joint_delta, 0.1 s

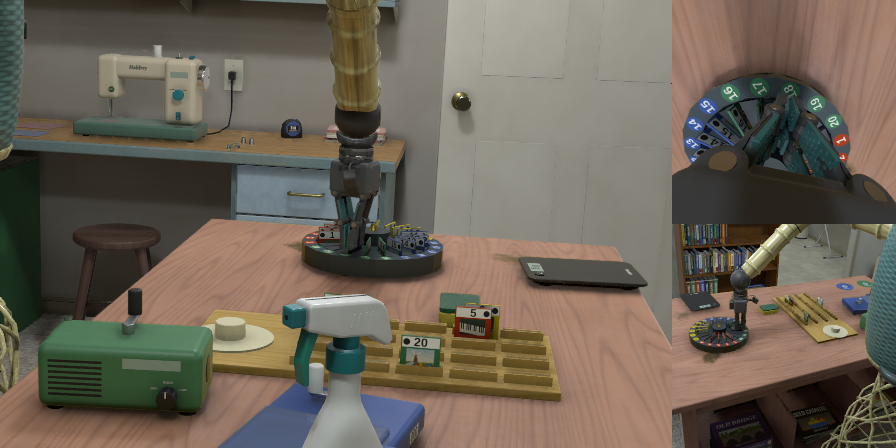R joints 101 14 43 87 -73 -47 -159, 781 -26 826, 0 0 -100, -65 76 0, 2. Torso joints 759. Base. Camera -16 -1784 1271, 39 90 -21, 92 -39 4

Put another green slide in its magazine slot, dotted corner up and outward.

R500500500500500500499515
